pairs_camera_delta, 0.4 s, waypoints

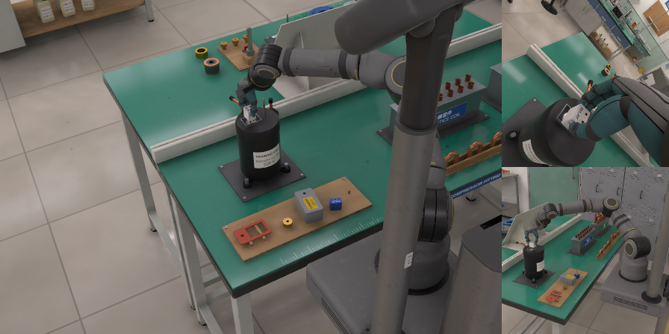R -4 -149 1491, 7 76 65, -46 -56 70, 25, tips 13 21 104, 20 58 105, 5 58 106. Base. Camera 1099, -7 -75 -66

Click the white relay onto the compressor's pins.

position x=-9 y=-3 z=+11 rotation rx=+0.3 ry=-0.2 rz=+0.0 grip=-15 thumb thumb_x=+1 thumb_y=+11 thumb_z=-3 index index_x=+0 index_y=-6 index_z=-1 middle middle_x=-1 middle_y=-6 middle_z=-2 | base forward=+0 left=+0 turn_left=+0.0
